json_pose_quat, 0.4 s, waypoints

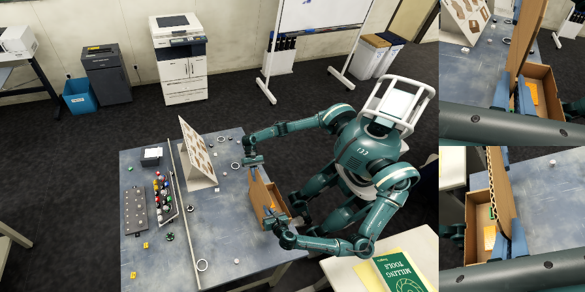R 563 -63 974, 2 75 -67, 100 1 4, 3. L 559 94 945, 1 -94 -35, -100 -1 -2, 8. Base. Camera 936 588 2009, -18 -66 -73, -97 25 1
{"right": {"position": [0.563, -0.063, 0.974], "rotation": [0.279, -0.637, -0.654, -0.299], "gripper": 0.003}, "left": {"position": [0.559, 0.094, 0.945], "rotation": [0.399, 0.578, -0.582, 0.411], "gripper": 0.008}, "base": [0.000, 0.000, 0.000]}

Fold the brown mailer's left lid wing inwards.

{"right": {"position": [0.562, -0.062, 0.973], "rotation": [0.279, -0.636, -0.655, -0.298], "gripper": 0.000}, "left": {"position": [0.559, 0.092, 0.947], "rotation": [0.399, 0.580, -0.577, 0.413], "gripper": 0.000}}
